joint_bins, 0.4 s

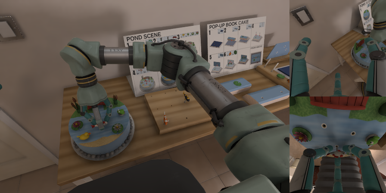R joints 88 7 -87 83 -115 121 -27, 425 33 115, -34 -1 -94, -41 -90 16, 32, tips 0 -23 146, 20 12 146, -22 13 147. L joints 41 85 -19 135 -114 58 -64, 464 294 309, 76 -46 -46, -36 -89 28, 142, tips 0 82 147, 71 -41 147, -71 -41 147. Torso joints 375. Base. Head -19 46. Camera 102 -23 550, 65 -22 -72, -32 -95 0

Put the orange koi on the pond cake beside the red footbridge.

130 128 129 128 129 130 128 64 128 128 128 127 128 128 129 127 128 128 128 128 128 128 128 128 255 128 128 128 128 128 128 128 128 128 128 128 128 128 128 128
